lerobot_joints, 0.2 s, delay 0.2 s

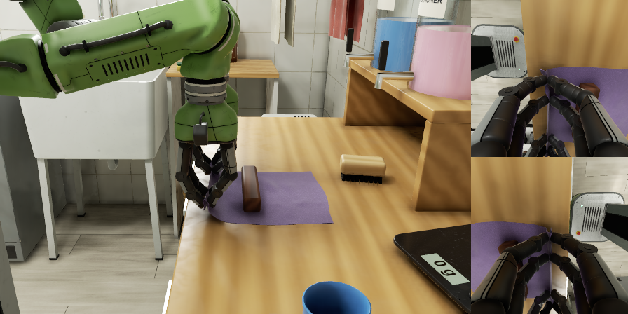R joints -17 -27 62 68 134 129 -31, 423 -96 35, 0 0 -100, -100 -2 0, 0, tips 18 -7 148, 18 7 148, -18 7 148, -18 -8 148. L joints -25 -13 42 79 128 138 -26, 422 35 33, 0 0 -100, 100 1 0, 0, tips 18 3 148, 18 -10 148, -18 -8 149, -18 7 148. Torso joints 813. Base. Camera 477 -707 338, -2 93 -37, 100 2 1
{"right_j1.pos": -16.5, "right_j2.pos": -26.7, "right_j3.pos": 62.0, "right_j4.pos": 67.8, "right_j5.pos": 133.5, "right_j6.pos": 129.3, "right_j7.pos": -31.0, "right_grip.pos": 0, "right_thumb_x.pos": 18.0, "right_thumb_y.pos": -6.6, "right_thumb_z.pos": 147.9, "right_index_x.pos": 18.4, "right_index_y.pos": 7.3, "right_index_z.pos": 148.0, "right_middle_x.pos": -18.4, "right_middle_y.pos": 6.5, "right_middle_z.pos": 148.3, "right_ring_x.pos": -18.4, "right_ring_y.pos": -7.9, "right_ring_z.pos": 147.9, "left_j1.pos": -25.4, "left_j2.pos": -12.6, "left_j3.pos": 41.6, "left_j4.pos": 79.0, "left_j5.pos": 127.7, "left_j6.pos": 138.1, "left_j7.pos": -26.3, "left_grip.pos": 0, "left_thumb_x.pos": 18.3, "left_thumb_y.pos": 3.5, "left_thumb_z.pos": 147.8, "left_index_x.pos": 18.4, "left_index_y.pos": -10.5, "left_index_z.pos": 148.0, "left_middle_x.pos": -18.4, "left_middle_y.pos": -7.6, "left_middle_z.pos": 148.8, "left_ring_x.pos": -18.4, "left_ring_y.pos": 7.0, "left_ring_z.pos": 148.5, "t1.pos": 812.9, "forward.pos": 0.0, "left.pos": 0.0, "turn_left.pos": 0.0}

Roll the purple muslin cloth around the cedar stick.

{"right_j1.pos": -14.2, "right_j2.pos": -12.5, "right_j3.pos": 62.1, "right_j4.pos": 55.7, "right_j5.pos": 130.9, "right_j6.pos": 133.2, "right_j7.pos": -36.7, "right_grip.pos": 0, "right_thumb_x.pos": 18.4, "right_thumb_y.pos": 14.1, "right_thumb_z.pos": 136.9, "right_index_x.pos": 18.4, "right_index_y.pos": -22.0, "right_index_z.pos": 131.3, "right_middle_x.pos": -18.4, "right_middle_y.pos": -23.0, "right_middle_z.pos": 130.8, "right_ring_x.pos": -18.4, "right_ring_y.pos": 20.6, "right_ring_z.pos": 131.4, "left_j1.pos": -21.8, "left_j2.pos": -1.5, "left_j3.pos": 42.6, "left_j4.pos": 68.3, "left_j5.pos": 125.3, "left_j6.pos": 141.3, "left_j7.pos": -31.6, "left_grip.pos": 0, "left_thumb_x.pos": 18.5, "left_thumb_y.pos": -16.7, "left_thumb_z.pos": 136.4, "left_index_x.pos": 18.4, "left_index_y.pos": 19.3, "left_index_z.pos": 132.3, "left_middle_x.pos": -18.4, "left_middle_y.pos": 23.8, "left_middle_z.pos": 131.0, "left_ring_x.pos": -18.4, "left_ring_y.pos": -23.4, "left_ring_z.pos": 130.7, "t1.pos": 812.9, "forward.pos": 0.1, "left.pos": -0.1, "turn_left.pos": 0.0}
